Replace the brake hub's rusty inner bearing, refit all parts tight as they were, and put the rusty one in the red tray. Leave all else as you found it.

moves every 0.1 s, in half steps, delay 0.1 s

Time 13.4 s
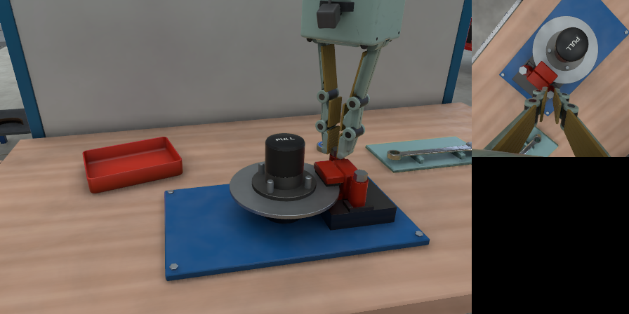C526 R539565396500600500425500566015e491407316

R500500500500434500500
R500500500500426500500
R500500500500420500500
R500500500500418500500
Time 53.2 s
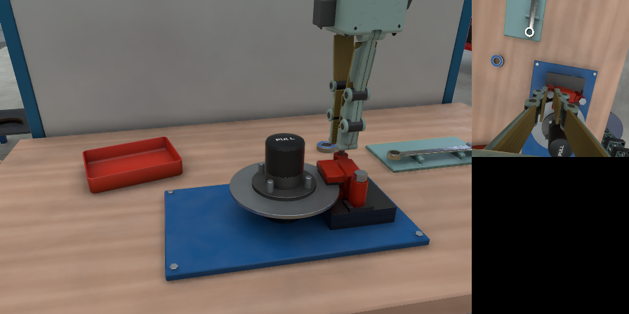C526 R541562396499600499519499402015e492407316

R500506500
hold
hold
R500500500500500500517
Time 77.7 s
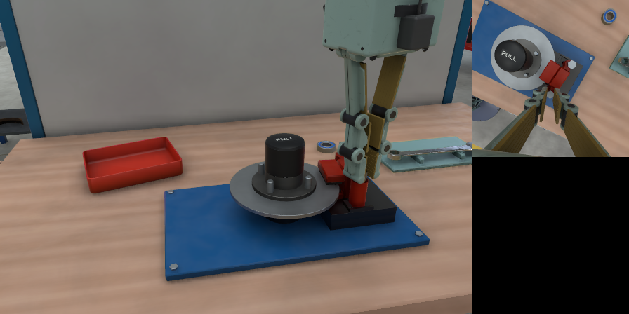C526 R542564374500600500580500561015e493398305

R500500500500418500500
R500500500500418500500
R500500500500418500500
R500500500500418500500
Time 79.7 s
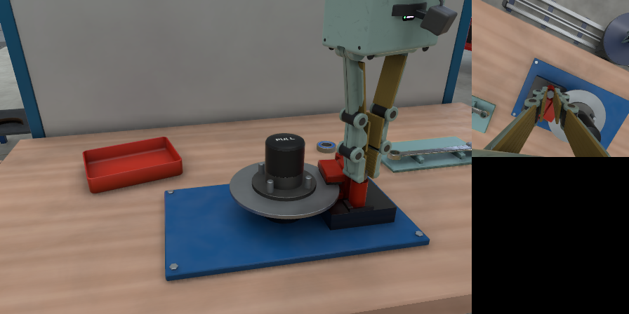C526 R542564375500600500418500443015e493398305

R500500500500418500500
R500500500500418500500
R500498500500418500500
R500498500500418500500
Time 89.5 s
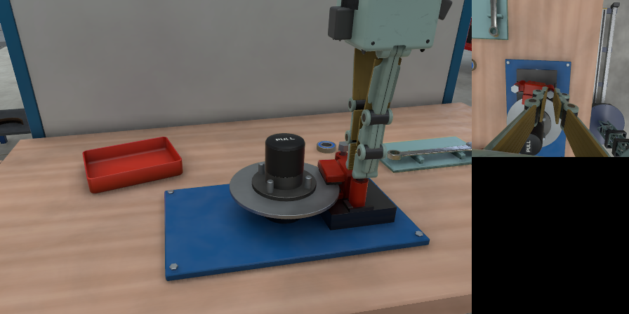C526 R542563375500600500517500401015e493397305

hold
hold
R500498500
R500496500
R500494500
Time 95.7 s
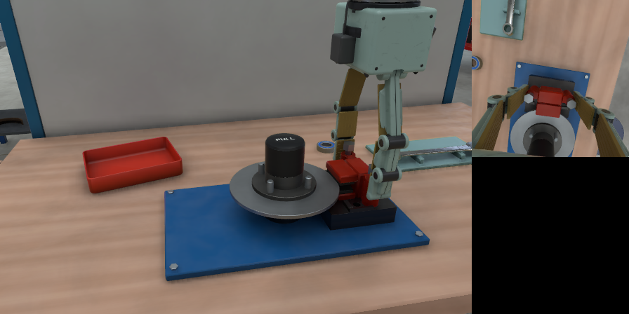C526 R547572386499600500517500402108e498409314

R513500505
R507500502
hold
hold
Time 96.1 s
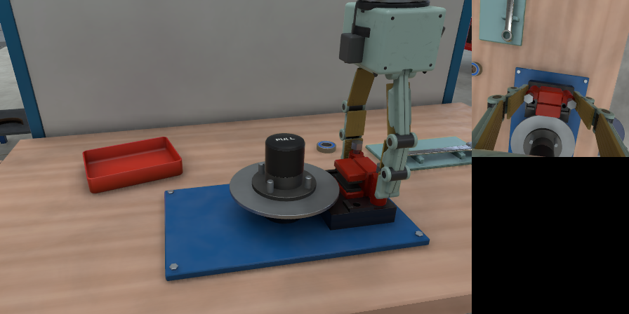C526 R549572387500600500517500401108e499409314

R500500500500500500500
hold
hold
R500500500500500500518
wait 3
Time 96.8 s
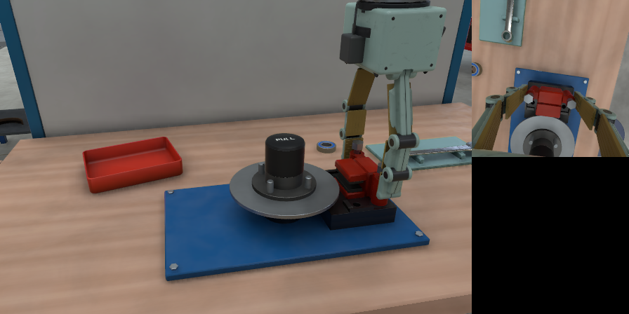C526 R549572387500600500517500401125e499409314

hold
hold
R500490500
R500474500
R500452500
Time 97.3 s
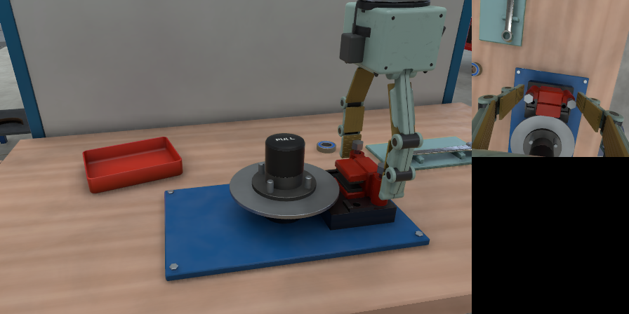C526 R549571386500600500517500401126e498408313

R501432501
R497420500500500500460
R489418500499500501460
R470428495499500501460
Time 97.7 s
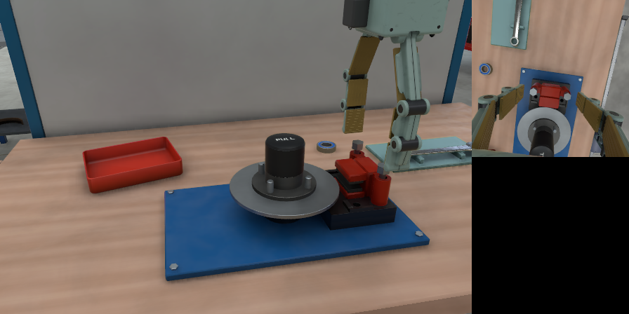C526 R549556386500600501517501401126e494400307

R446440493499500501460
R425460488499500501466
R414480487
R411498487
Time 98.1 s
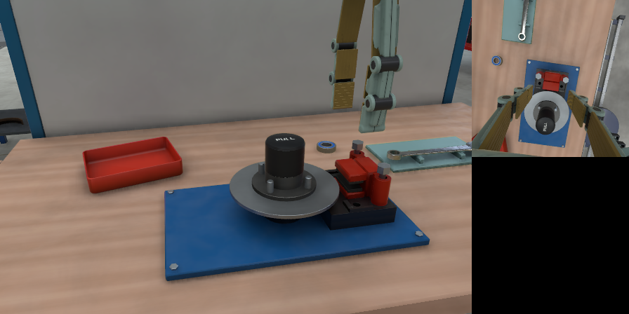C526 R536545385500600501517501401078e483390302

R410502486499500501500
R420508487
R435516489
R459536494
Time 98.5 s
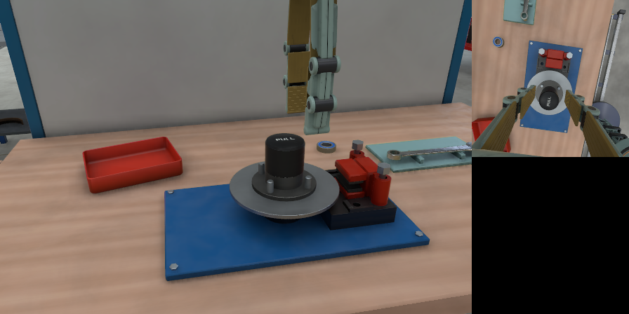C526 R518546382501600501517501401074e474386301

R483558497
R496564498
R500546500
R500524500
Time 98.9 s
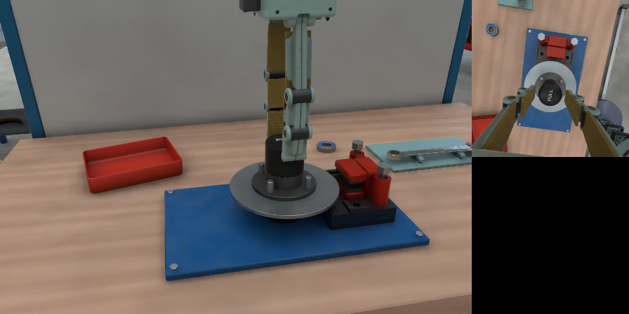C526 R515557381500600500517500401074e476390306

hold
hold
hold
hold
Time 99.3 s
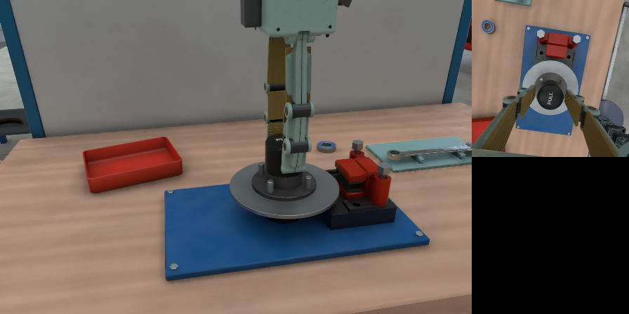C526 R515559381500600500517500401074e476391307

R500500500500500500479
hold
hold
hold
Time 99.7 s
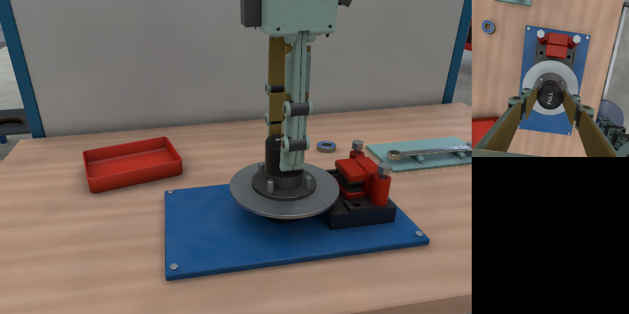C526 R515559381500600500517500401057e476391307

hold
hold
R500494500500500500494
R500486500
R500470500
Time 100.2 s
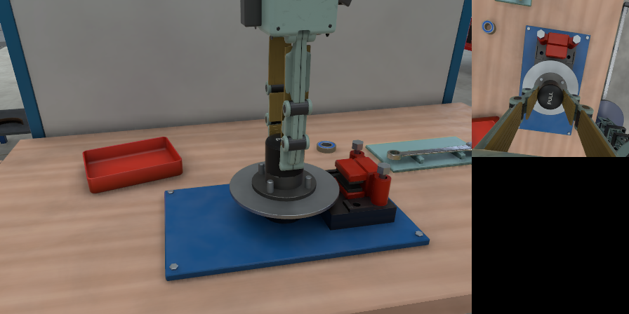C526 R515557381500600500517500401057e476390306

R500460500
R500452500
R500450500
R507456516
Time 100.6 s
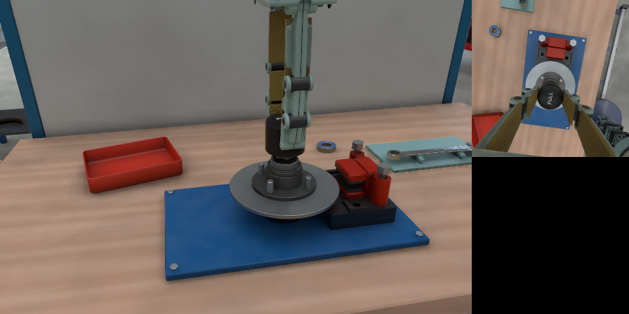C526 R515548381500600501517501401057e474386301

R516464540
R526482569
R534494592
R537502605
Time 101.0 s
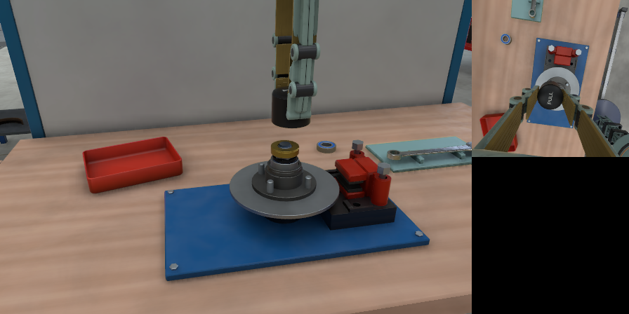C526 R520542394499600499517499401057e476391308

R539508609
R538524602
R535546593
R530572579
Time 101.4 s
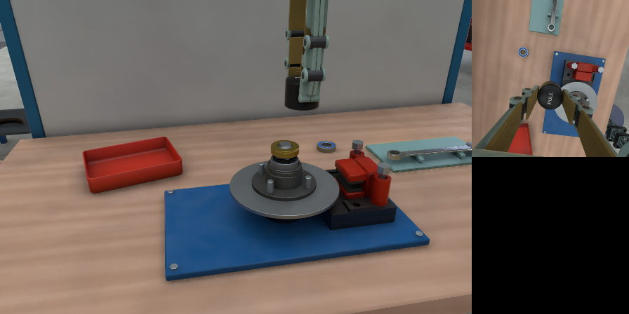C526 R527547415499600498517498401057e482408323

R523592560
R517604542
R510608526
R507598516
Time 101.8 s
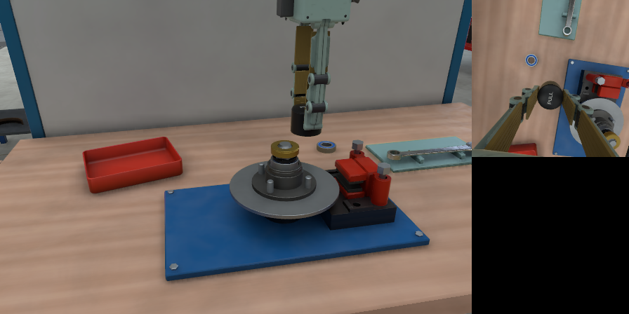C526 R531567425499600498517499401057e487425334

R503580506
R501556501
R500534500
R500520500
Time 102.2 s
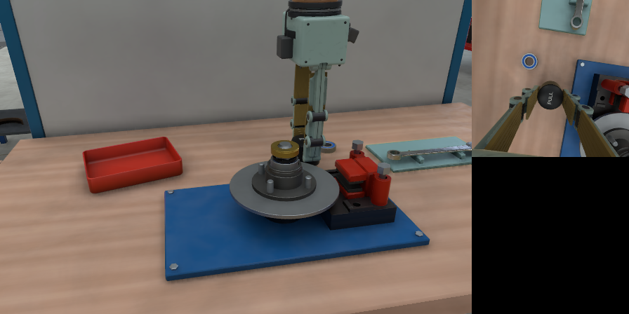C526 R531580426500600500517500401057e488431337

R499514499
hold
R500502500
hold
hold
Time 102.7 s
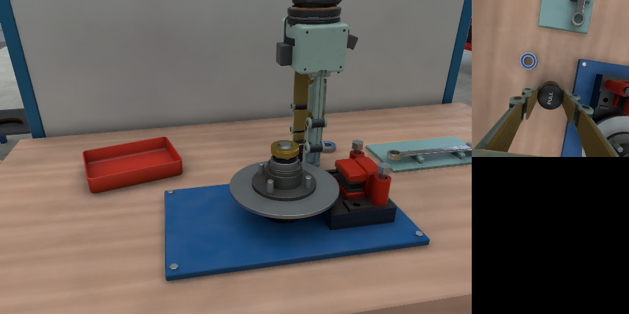C526 R531582426500600500517500401057e488432337

R500502500500500500517
hold
hold
hold
hold
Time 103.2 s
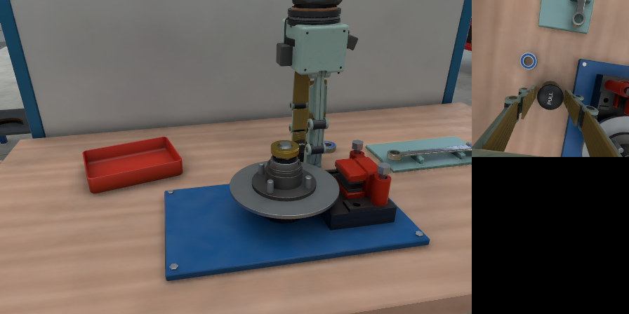C526 R531582426500600500517500401074e488432337

hold
R500492500
R500478500
R500458500
R500442500
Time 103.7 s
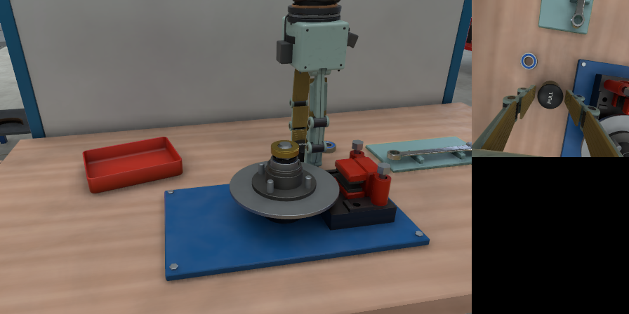C526 R531579426500600500517500401074e488430336

R500426497500500500484
R497414494
R494410481
R487408466
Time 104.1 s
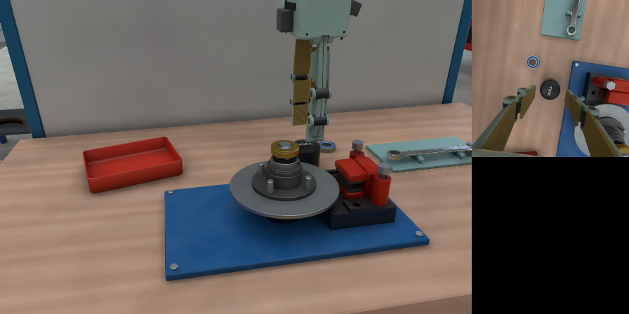C526 R531562425500600501517501401069e485419330

R479420443
R472440423
R466466408
R464486400
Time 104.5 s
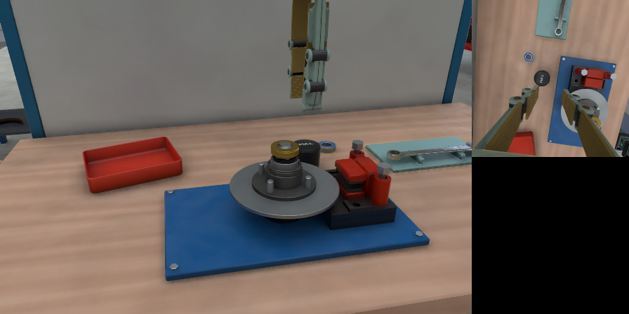C526 R526547412501600502517502401058e479401317

R464498397
R463502395
R465508404
R472518423
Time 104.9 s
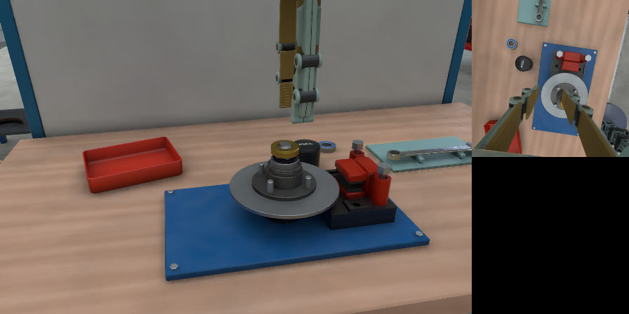C526 R518547390501600502517502401058e475388304

R482530451
R491538478
R497536494
R501528501
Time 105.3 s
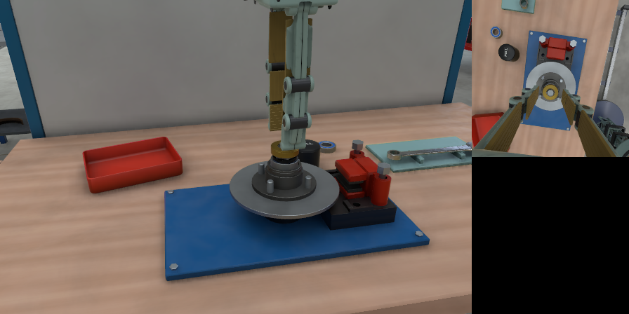C526 R515553381500600501517501401058e475388304

R500514500
hold
hold
hold
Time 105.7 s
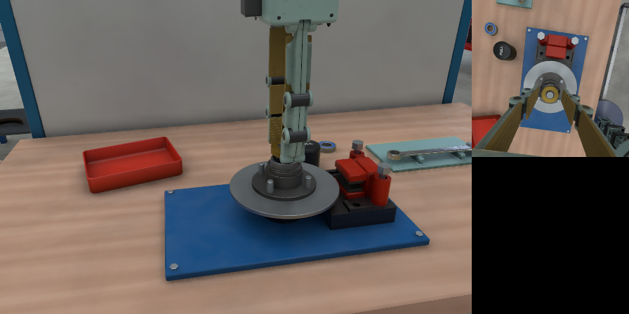C526 R515556381500600500517500401058e476389305

R501500501500500500480
hold
R500500500
hold
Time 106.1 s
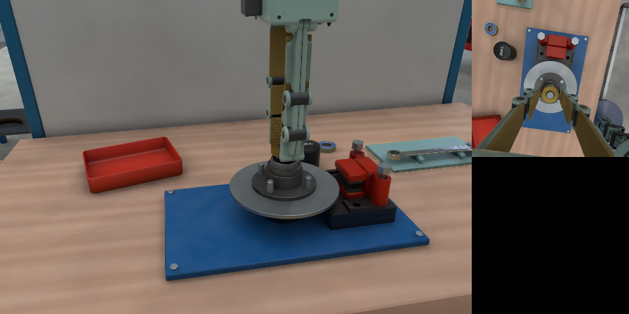C526 R515556381500600500517500401041e476389305

hold
hold
R500496500500500500496
R500488500
R500476500
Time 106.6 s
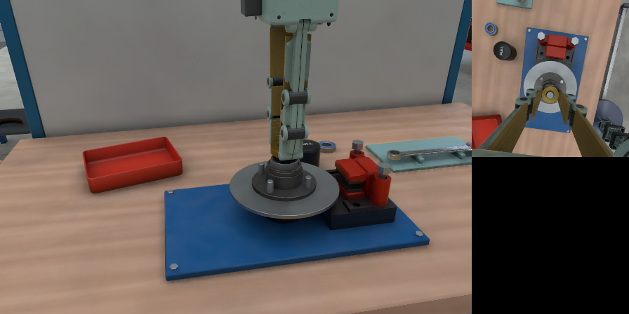C526 R515555381500600500517500401040e475389304

R499468501
R498466510499516501500
R496470528499544501500
R491480549499564501500
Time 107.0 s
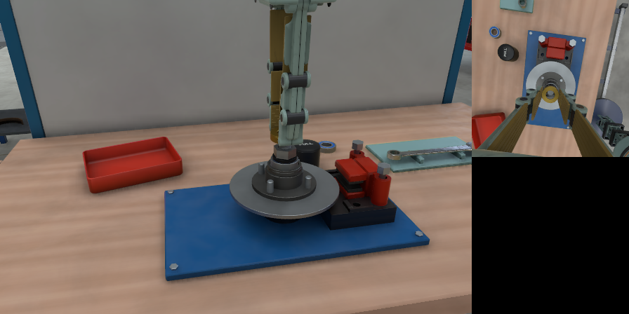C526 R515548382500600500507500400040e474387303

R488490572500570500500
R486498587501572499500
R484504591501572499500
R484512589501570499500
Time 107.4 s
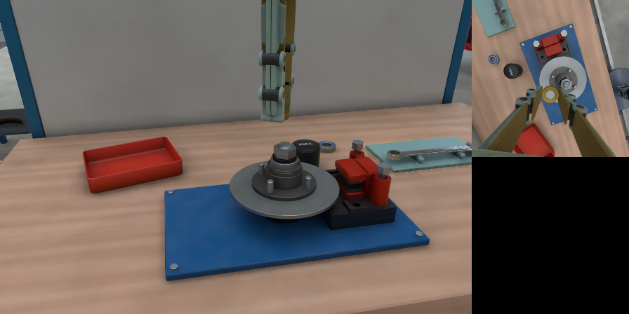C526 R512546398500600499456499410040e472394313

R486526584503570500500
R486546576504570499500
R491566563504570499500
R491580546504570499500
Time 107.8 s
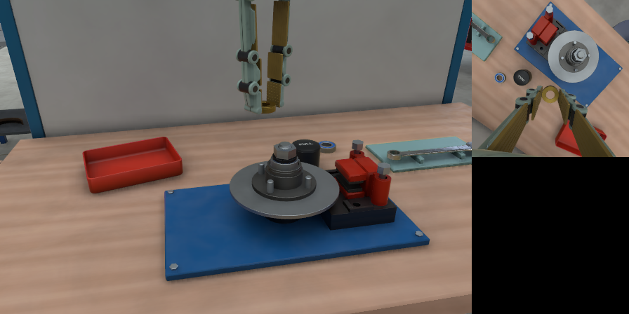C526 R509553415500600498417499445040e472407326

R495588532504572499500
R496590520504572499500
R500588511504570499500
R500578506504570499500
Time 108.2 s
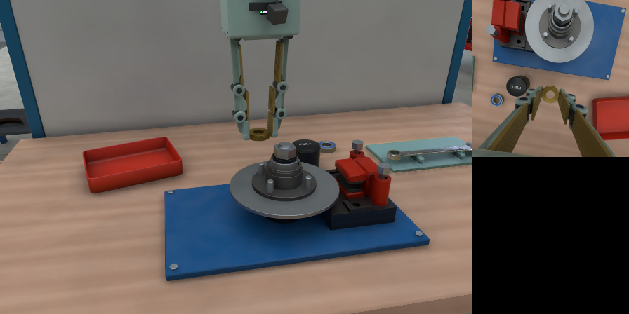C526 R507571422500600498400500495040e474419335

R500560503503572500500
R500542500501556499500
R500528497501526499500
R500518497
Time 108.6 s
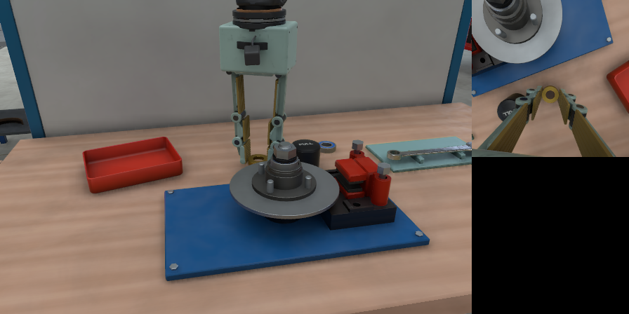C526 R507583422500600499408500539040e475424338

R501512499
hold
hold
R500502500
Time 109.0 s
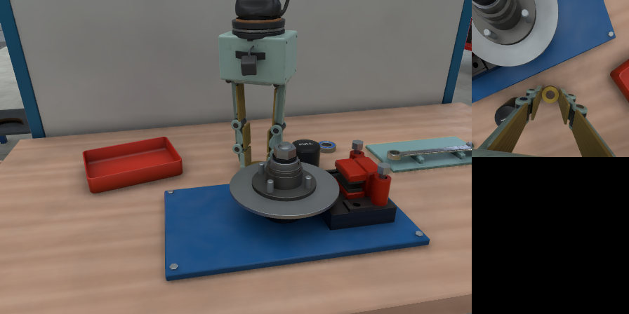C526 R508585422500600500408500539040e475424338

hold
hold
R500502500500500500517
hold
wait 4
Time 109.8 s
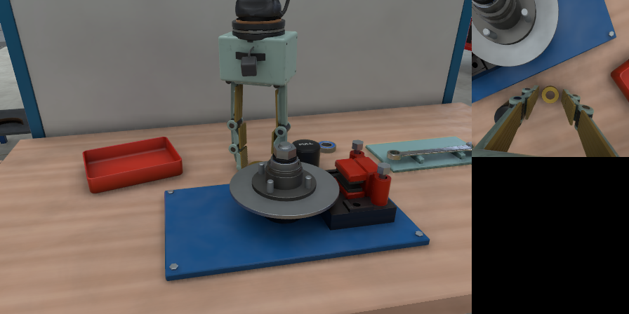C526 R507586422500600500408500539058e475424338

R500488500
R500468500
R500450500500518500488
R500446500499548501500
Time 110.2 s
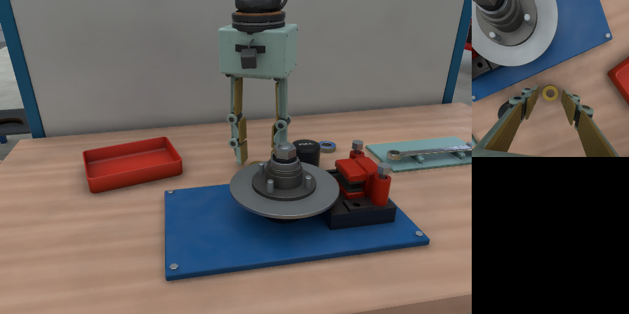C526 R507579422500600500410500544058e474421336

R500440497499568501500
R502430493500576500500
R502424487500576500500
R504422480499576501500
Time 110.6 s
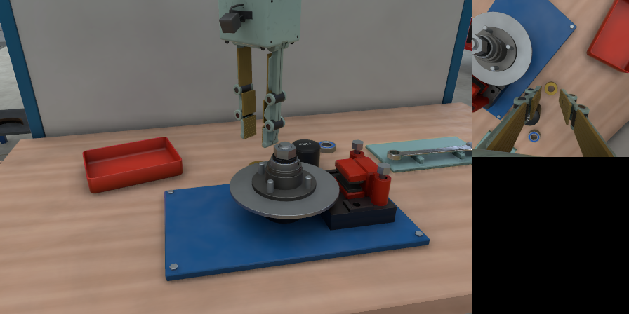C526 R508565421500600501445500584046e473412330

R505426470499576501500
R507430461499576501500
R509442448499576501500
R512456437499574501500
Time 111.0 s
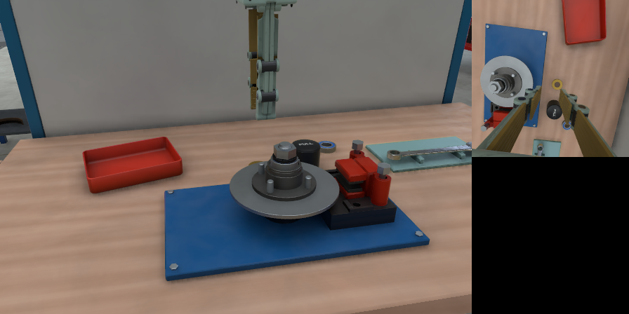C526 R509550413500600501500499600046e472401320

R511472427497574503500
R513488423496576501500
R514498421496576501500
R514500418497576500500
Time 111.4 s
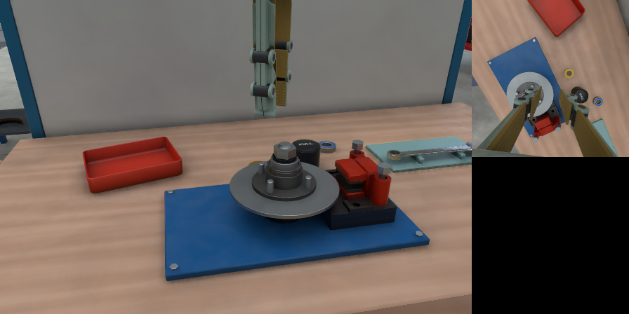C526 R512547396500600501554499584046e472391309

R515502426497576500500
R511506438497574500500
R507514455496574501500
R505514470496576501500
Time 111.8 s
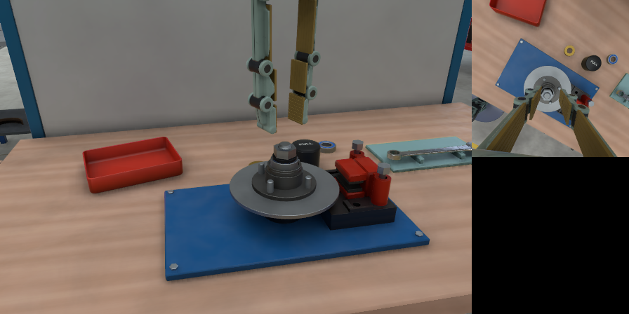C526 R514548383500600501591499542046e474386302

R502512487497558500500
R499508496497528500500
hold
hold
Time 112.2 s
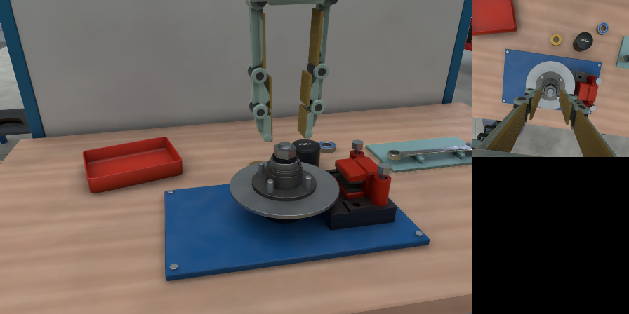C526 R515550381500600500599500516046e474387302

hold
R500506500
R500514500
R500524500
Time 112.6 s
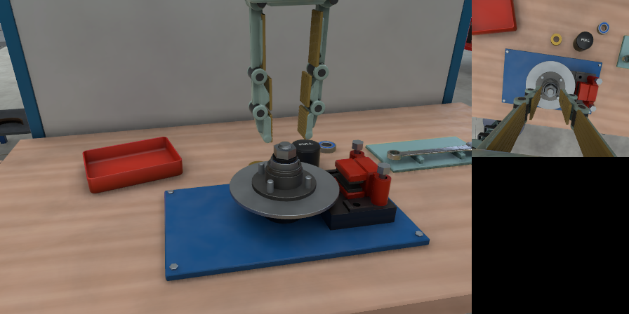C526 R515551381500600500599500516046e475387303

R500528500
R500526500
R500518500
R500508500
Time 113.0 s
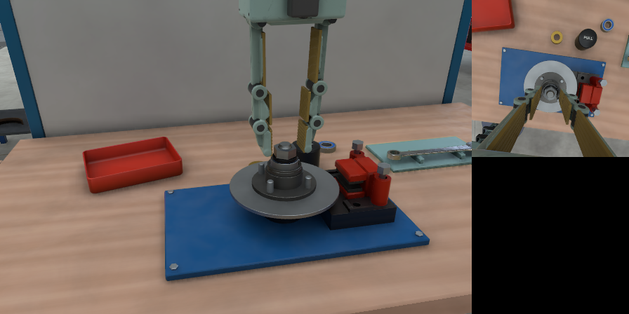C526 R515556381500600499599500516046e476390306

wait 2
R500500500500500500460
R500500500500500500460
R500500500500500500460
R500498500500500500460
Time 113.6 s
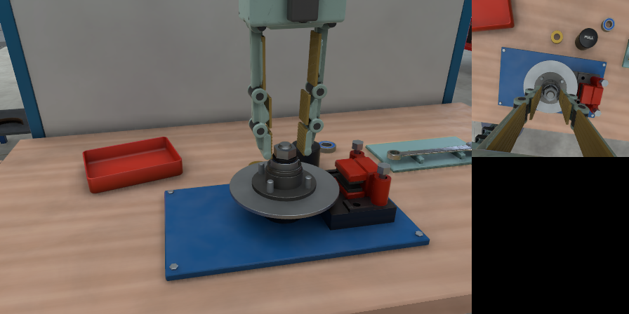C526 R515556381500600500599500516037e476390306

R500500500500500500470
hold
hold
hold
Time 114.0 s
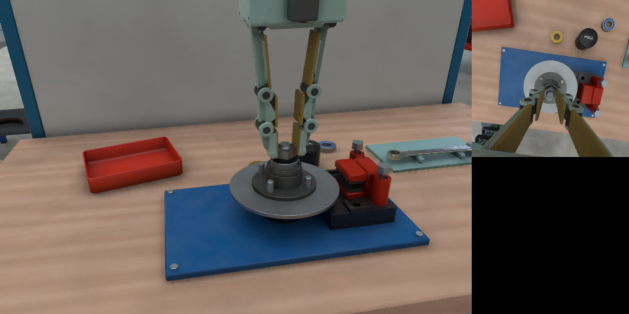C526 R515556381500600500599500516028e476390306

R500500500500498500500
R500500500500488500500
R500500500501474499500
R500500500500458500500
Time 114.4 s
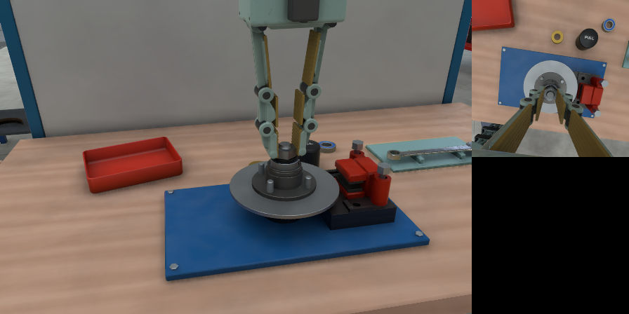C526 R515556381500600500598500521028e476390306

R500500500500446500500
R500500500503432500500
R500500500501420501500
R500500500500416500500
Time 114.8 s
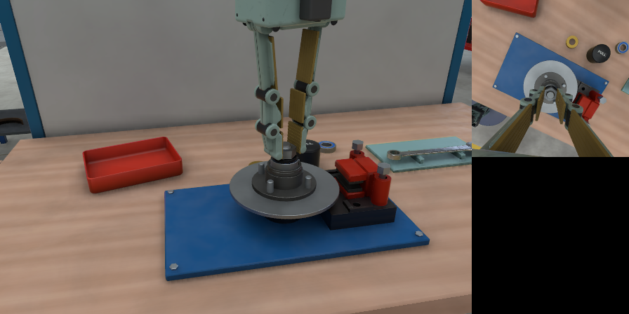C526 R515556381500600500580500560028e476390306

R500500500501416501500
R500500500501416501500
R500500500500416500500
R500500500500418500500
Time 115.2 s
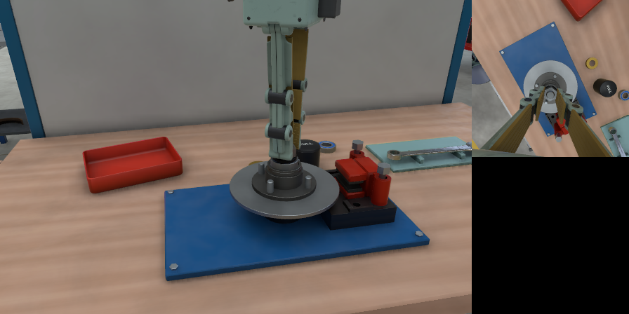C526 R515556381500600500528500596028e476390306

R500500500501418501500
R500500500500416500500
R500500500500416500500
R500500500501418501500
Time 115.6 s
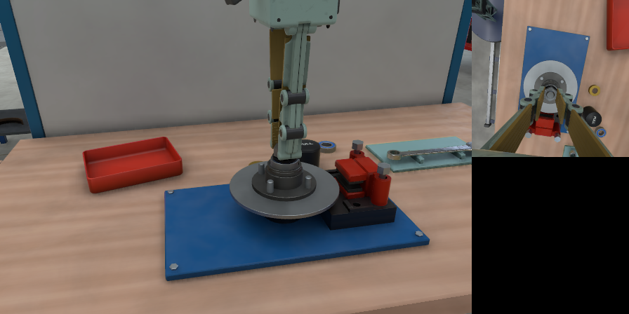C526 R515556381501600500467500594028e476390306

R500500500499418501500
R499500499499416501500
R499500499500416500500
R499500499499418501500
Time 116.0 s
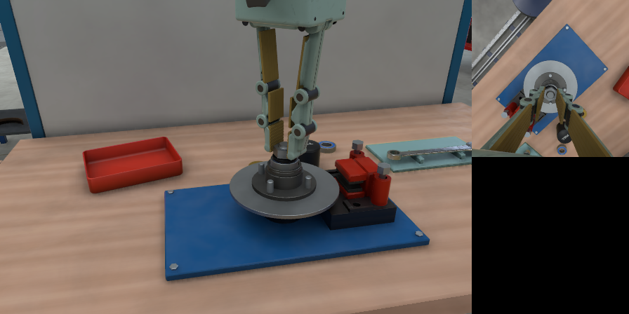C526 R515556381500600500418500557028e476389305

R501500499499418501500
R501500499500416500500
R501500499500416500500
R500500500499416501500
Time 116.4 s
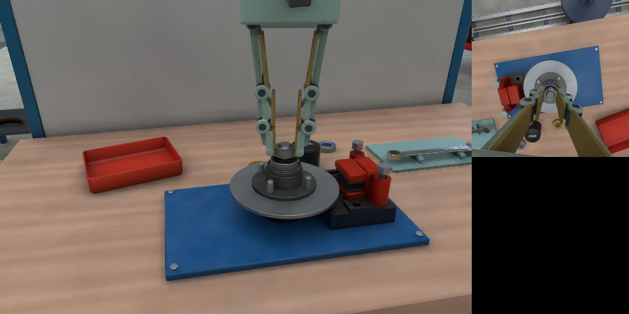C526 R515556381500600501400500498028e476390305

R500500500500418500500
R501500499500418500500
R501500499499416499500
R501500499500416500500
